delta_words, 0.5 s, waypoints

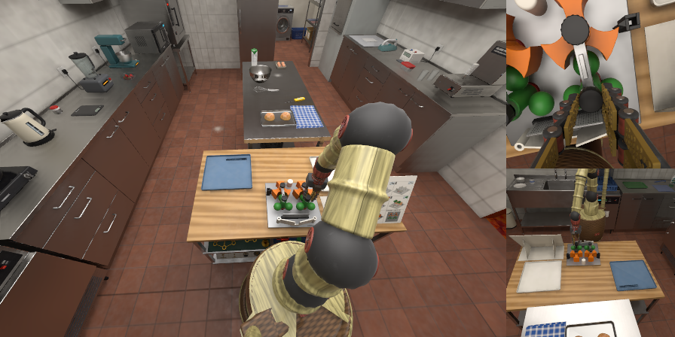R 309 827 467, 0 100 -1, 99 0 -15, 30. Base. Camera 1792, 0 78 63, 100 0 0

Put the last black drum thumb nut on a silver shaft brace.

R down 1 ccw 1 open 15 B500500500
